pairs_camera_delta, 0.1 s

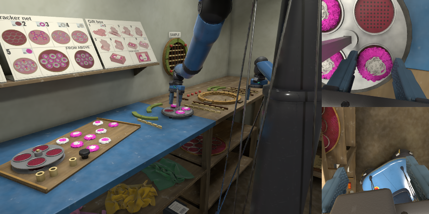R 601 -51 1407, 1 95 30, 91 12 -41, 94. L 91 -24 1478, -13 98 14, -74 -19 64, 55. Base. Camera 1233, -1 -95 -30

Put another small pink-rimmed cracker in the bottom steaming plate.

R: position x=+0 y=+0 z=+0 | L: position x=+0 y=+9 z=+2 grip=+15 | base forward=+0 left=+0 turn_left=+0.0
